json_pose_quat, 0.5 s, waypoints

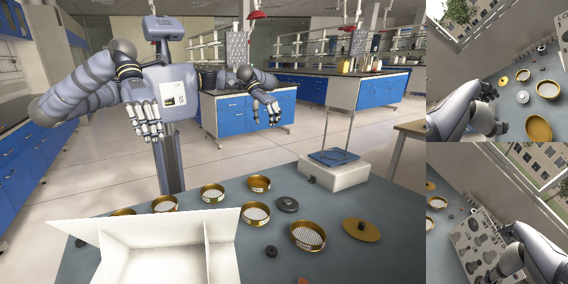R 556 -234 402, 0 0 -100, 100 0 0, 96, tips 15 -12 123, 21 106 124, 4 106 125, -13 107 122, -28 104 102. L 492 235 315, 10 2 -99, -99 -12 -10, 56, tips 15 -11 124, 21 -82 126, 4 -84 125, -12 -84 122, -27 -87 110. Base. Camera 1094 -362 574, -80 47 -38, 52 85 -5
{"right": {"position": [0.556, -0.234, 0.402], "rotation": [0.001, -0.707, -0.707, 0.000], "gripper": 0.096, "thumb": [0.015, -0.012, 0.123], "index": [0.021, 0.106, 0.124], "middle": [0.004, 0.106, 0.125], "ring": [-0.013, 0.107, 0.122], "little": [-0.028, 0.104, 0.102]}, "left": {"position": [0.492, 0.235, 0.315], "rotation": [0.039, -0.747, 0.663, -0.032], "gripper": 0.056, "thumb": [0.015, -0.011, 0.124], "index": [0.021, -0.082, 0.126], "middle": [0.004, -0.084, 0.125], "ring": [-0.012, -0.084, 0.122], "little": [-0.027, -0.087, 0.110]}, "base": [0.000, 0.000, 0.000]}

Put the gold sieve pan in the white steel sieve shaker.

{"left": {"position": [0.464, 0.211, 0.191], "rotation": [0.099, -0.800, 0.587, -0.075], "gripper": 0.028, "thumb": [0.015, -0.023, 0.124], "index": [0.021, -0.066, 0.126], "middle": [0.004, -0.068, 0.125], "ring": [-0.012, -0.068, 0.122], "little": [-0.027, -0.070, 0.109]}}
